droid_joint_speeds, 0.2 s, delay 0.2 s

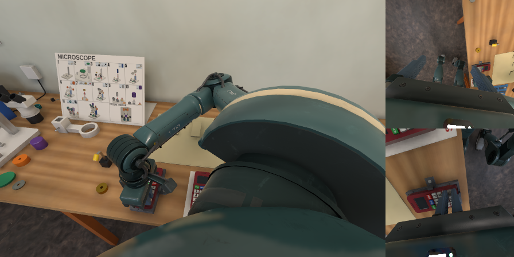R joints 66 52 -88 136 -112 89 -122, 292 -166 824, 0 0 -100, -43 90 0, 9. L joints 121 24 -98 83 -63 98 -122, 471 96 1120, 0 0 -100, 0 -100 0, 110. Torso joints 353. Base. Head -57 43. Camera 74 -69 1286, 40 -61 -68, -84 -55 0

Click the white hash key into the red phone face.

[0.04, 0.01, 0.03, 0.02, 0.06, 0.03, -0.01, 0.86, 0.00, 0.00, 0.00, 0.00, 0.00, 0.00, 0.00, 0.00, 0.000, 0.000, 0.000, 0.00, 0.00, 0.00]
